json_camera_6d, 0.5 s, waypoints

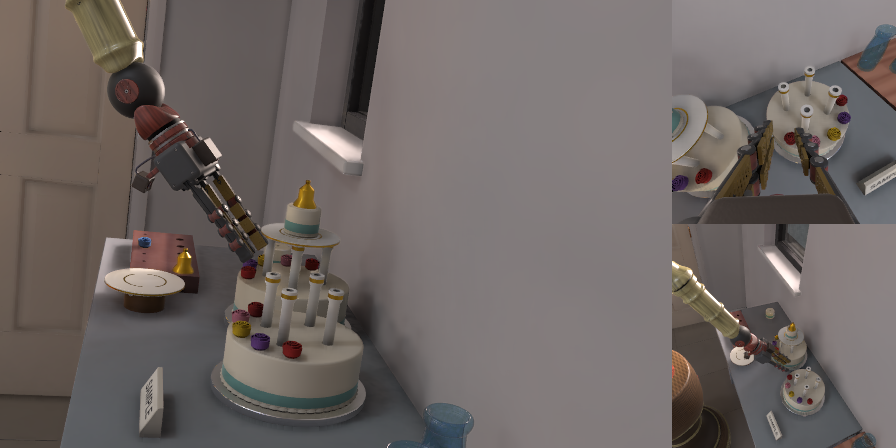R -137 31 1194, 56 82 11, -19 25 -95, 31. Base. Camera 509, 15 -96 -22
{"arm": {"position": [-0.137, 0.031, 1.194], "rotation": [0.804, -0.516, -0.295, -0.186, 0.253, -0.949], "gripper": 0.031}, "base": [0.000, 0.000, 0.000]}

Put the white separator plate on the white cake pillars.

{"arm": {"position": [-0.180, 0.043, 1.228], "rotation": [0.433, -0.626, -0.649, -0.228, 0.620, -0.750], "gripper": 0.031}, "base": [0.000, 0.000, 0.000]}
